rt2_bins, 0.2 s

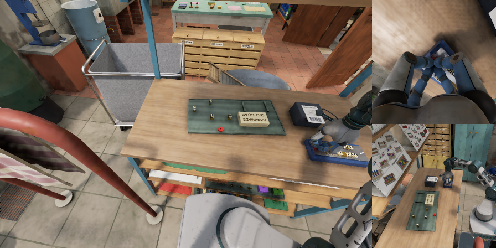R 437 -364 58, 1 0 -100, 2 -100 0, 6, tips 0 -13 154, 13 0 154, 0 12 153, -12 0 154. Base. Camera 13 175 650, 60 9 -79, 15 -99 0

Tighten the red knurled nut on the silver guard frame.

0 128 128 128 129 128 101 255 128 128 128 128 128 128 128 128 128 128 128 128 128 128 128
